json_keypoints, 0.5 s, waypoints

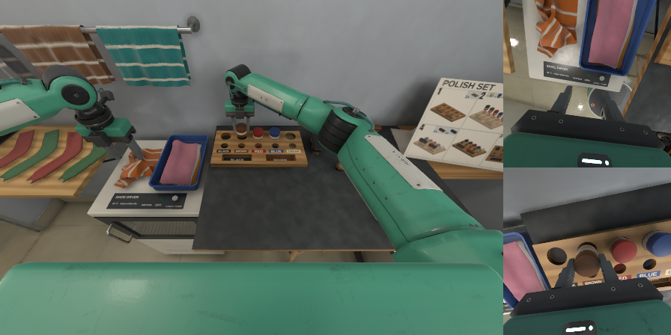R 714 48 923, 0 0 -100, 1 -100 0, 46. L 477 382 1009, 0 0 -100, 0 -100 0, 58. Base. Head 0 52. Camera 131 3 1393, 61 0 -79, 0 -100 0
{"right": {"points": [714.0, 48.1, 1042.8, 713.7, 80.9, 922.8, 714.0, 15.1, 922.8]}, "left": {"points": [477.3, 381.7, 1128.7, 477.2, 343.3, 1008.5, 477.1, 420.9, 1008.8]}, "base": [0.0, 0.0, 0.000], "head": [0.002, 0.906]}

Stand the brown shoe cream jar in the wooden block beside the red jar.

{"right": {"points": [714.3, 46.6, 1031.8, 714.0, 76.6, 911.8, 714.3, 16.5, 911.9]}, "left": {"points": [477.3, 381.6, 1128.7, 477.2, 343.2, 1008.6, 477.1, 420.8, 1008.8]}}
